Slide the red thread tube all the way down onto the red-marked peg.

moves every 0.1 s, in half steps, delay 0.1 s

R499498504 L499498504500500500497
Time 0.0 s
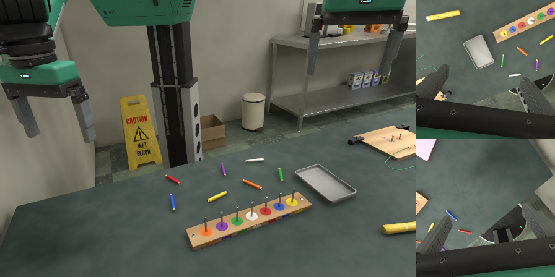C529 R429554348500600501403500523110e374534414 L558534364500600500403500524110e601490446

L500510508
L500530516500500500494
R498498501 L497556528
L491578537500500500493
L480586542502494499500
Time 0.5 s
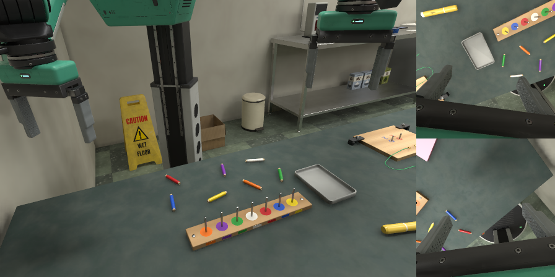C529 R429554348500600501403500522110e374534414 L558543368499600501403499524094e601494450

L466582541509482498493e499500496
L450576535513474499500
R498500501 L437570532515472497493
L429560528516470500500
L426550526516470502500e474558461
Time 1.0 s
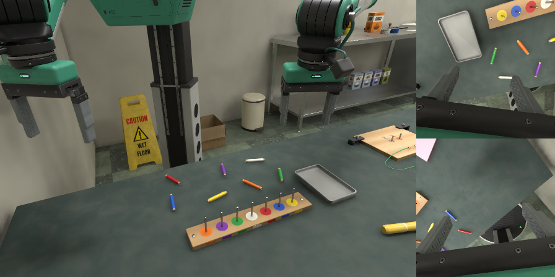C529 R429554348500600501403500522110e374534414 L544567378500599513400500501080e599496444

L418548524516470502493
L409544521516470504500
L403540518516470504494
L400538515516470504500
L396534512515470506493
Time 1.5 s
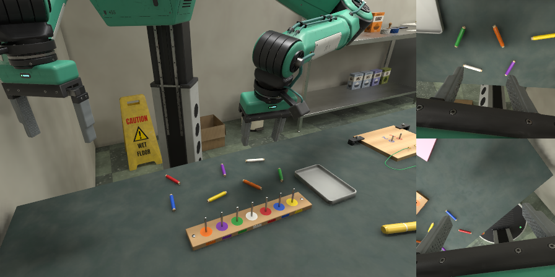C529 R429554348500600501403500523110e374534414 L520580383492596528404500471067e585523438

L397530510515470508500
L397530510517470508500
L397528508517470508500
L398526506514468510500
L400526505512468511500
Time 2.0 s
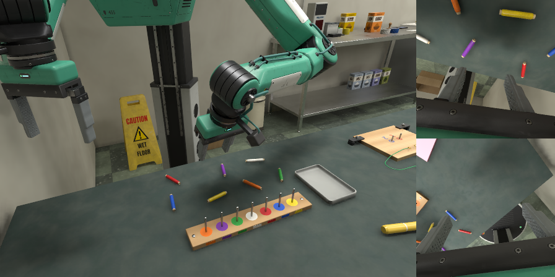C529 R429554348500600501403500522110e374534414 L491589385475589538417501445060e565543435

L409526501512470511500
L422524500512472511500
L438518500508476508500
L457514500504482507500
L473508500503488505500
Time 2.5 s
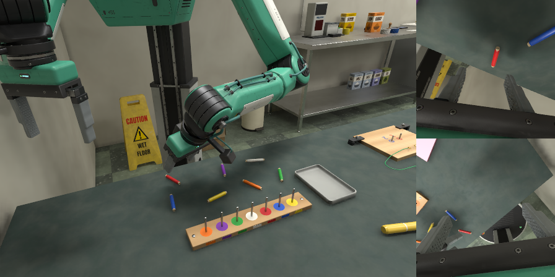C529 R429554348500600501403500522110e375534414 L472596385459583538432500426060e552552437

L487502501
hold
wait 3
L499498504
L499496504
hold
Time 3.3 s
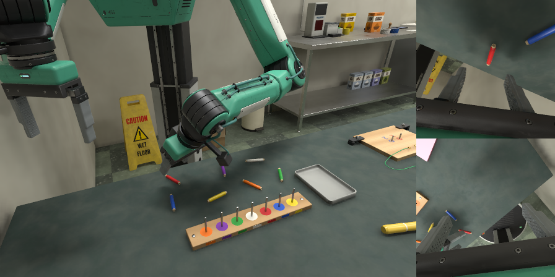C529 R429554348500600501403500522110e375534414 L471596385457582538434500425060e551553438

hold
hold
L499516496500500502479
L498532491500500502464
L497538493
L499536496
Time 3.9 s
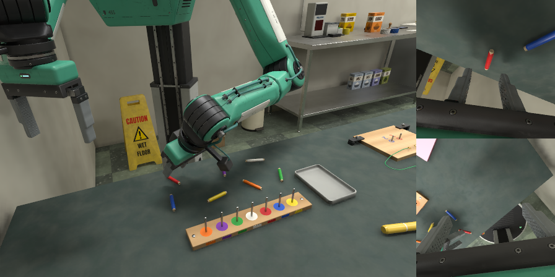C529 R429554348500600501403500522110e375534414 L470601383456582538434500425024e549554438

L500528500500500500500
L499518504
L499508504
hold
hold
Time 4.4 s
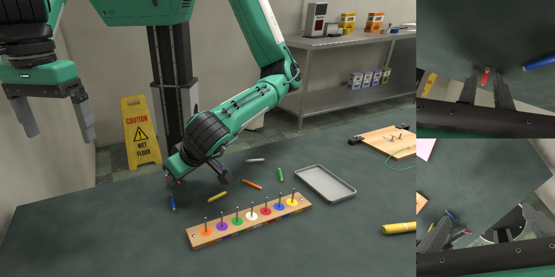C529 R429554348500600501403500522110e375534414 L471607383456582538434500425024e548554438

L498498501500500500476
hold
hold
hold
hold
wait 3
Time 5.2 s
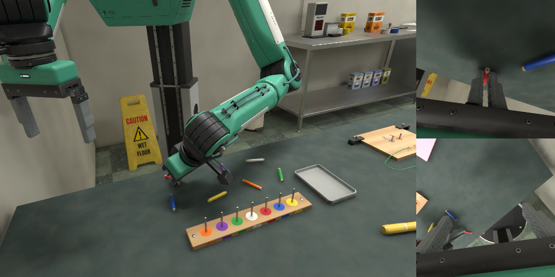C529 R429554348500600501403500522110e375534414 L471607383456582538434500425008e548554438

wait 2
L501478502497500497500
L504456501489500495500
L509440496480502491500
L516432492472504487500
L526434488467504484500
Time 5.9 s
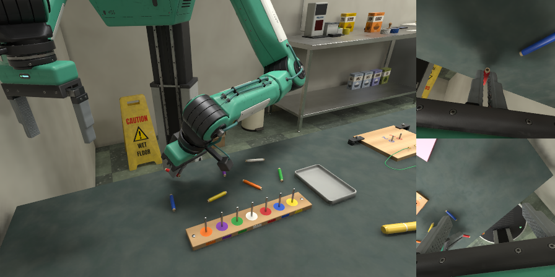C529 R429554348500600501403500522110e375534414 L472597382461588529433495426008e554551438

L533442483467504484500
L538452478469504482500
L543458475470506480500
L547464474470506480500
L552472471470506480500
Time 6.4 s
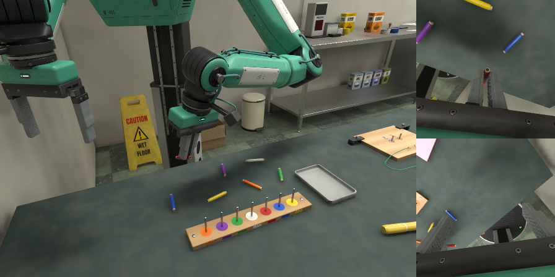C529 R429554348500600501403500522110e375534414 L483583376478597502428484433008e564544436

L556478470470506480500
L559482469470504480500
L559486467470504479500
L560490465471506477500
L559496467471506477500
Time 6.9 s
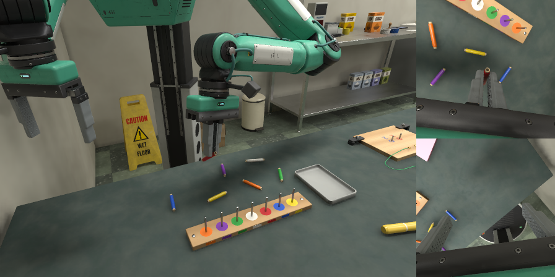C529 R429554348500600501403500522110e374534414 L499578366496597474421481442008e575535437

L557498468471504477500
L554500470471504475500
L552504471473504475500
L548506472473504475500
L543508475473502475500
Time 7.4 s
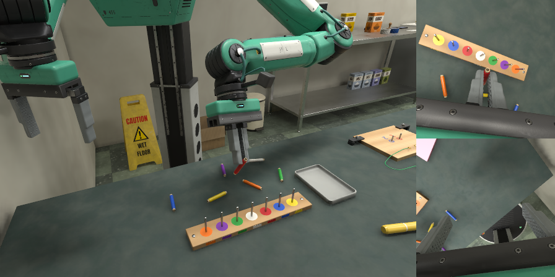C529 R429554348500600501403500522110e374534414 L515579357515585450414486450008e581529441

L536510480474502473500
L530512485475502474500
L521510489477502476500
L514510493479502476500
L507508497484500482500
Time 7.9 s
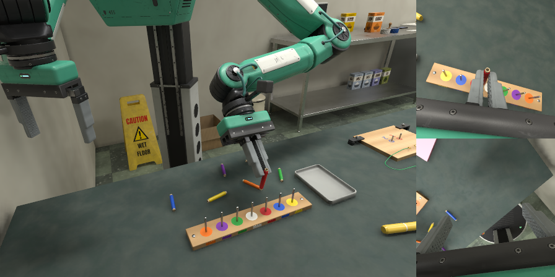C529 R429554348500600501403500522110e374534414 L524582351532565431411496455008e579532444

L502506500489500487500
L500502502
hold
hold
L501502504
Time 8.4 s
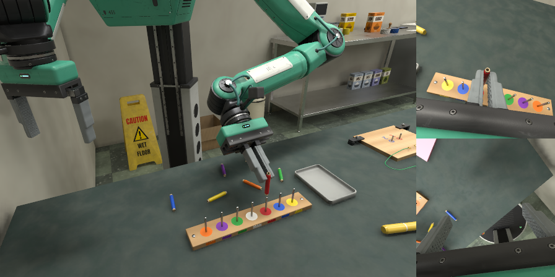C529 R429554348500600501403500522110e374534414 L525584351537558427411500455008e577534445

L501504506502500499500
L501506506
L499508504e497500493
L498508501
L498506501
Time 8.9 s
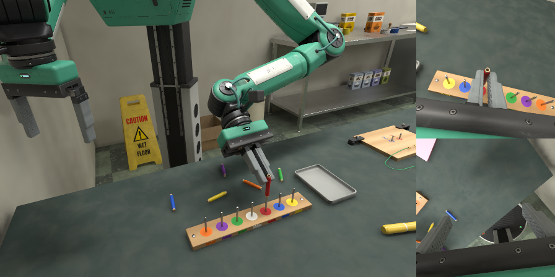C529 R429554348500600501403500522110e374534414 L525586352537558428411501455008e577534445

L499506504
L499506504
L500504502
hold
hold
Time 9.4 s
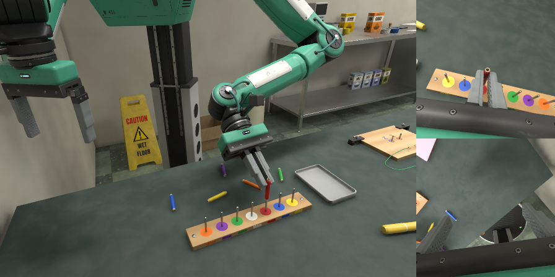C529 R429554348500600501403500522110e374534414 L525588352537558428411501455008e577534445

hold
L498508501
L498522501
L499530504
L499532504
L499524504
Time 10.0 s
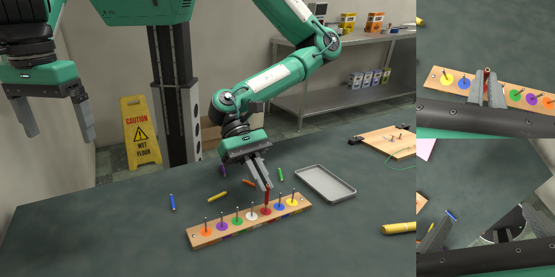C529 R429554348500600501403500522110e374534414 L525594352537558428411501455008e575537446

L497514503
hold
L500500502
hold
hold
L500500502500500500512
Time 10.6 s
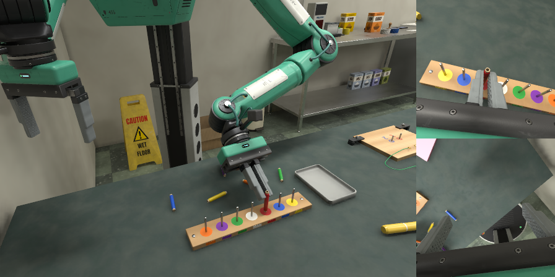C529 R429554348500600501403500522110e374534414 L525596352537558427411501455008e574538447

hold
hold
hold
L499486504
L496472507
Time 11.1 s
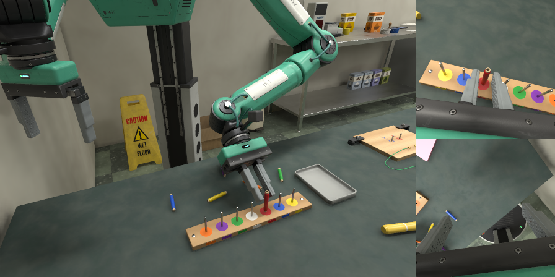C529 R429554348500600501403500522110e374534414 L525596352537558428411501455020e574537447

L491458519e514486495
L483444535
L473444553500500500517
L462452571
L462464573500498500508
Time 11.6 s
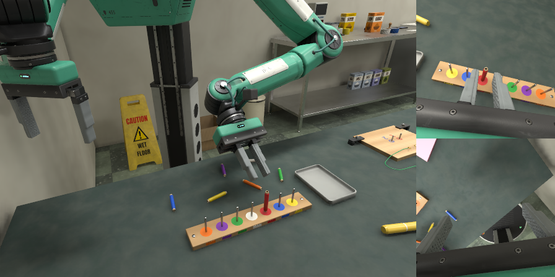C529 R429554348500600501403500522110e374534414 L521584361537558428410501456037e577535450

L469478560e492510517
L481490539
hold
L497498503
hold
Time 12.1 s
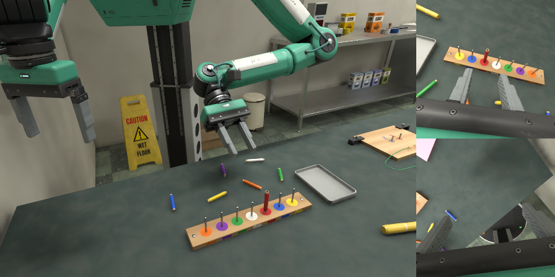C529 R429554348500600501403500522110e375534414 L515580372537558428411501455041e576536453

hold
hold
hold
hold
hold
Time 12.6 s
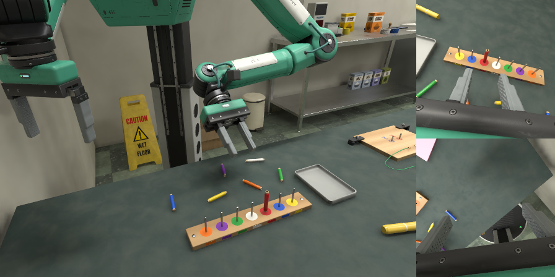C529 R429554348500600501403500522110e374534414 L515580372537558428411501455041e576536453

hold
hold
hold
hold
hold
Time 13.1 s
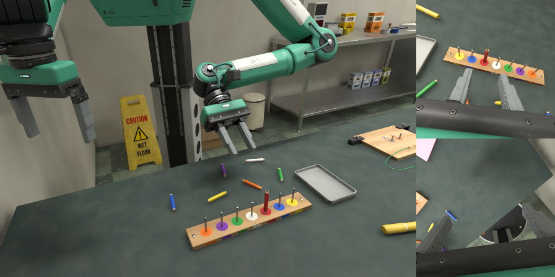C529 R429554348500600501403500522110e374534414 L515580372537558428411501455041e576536453

done
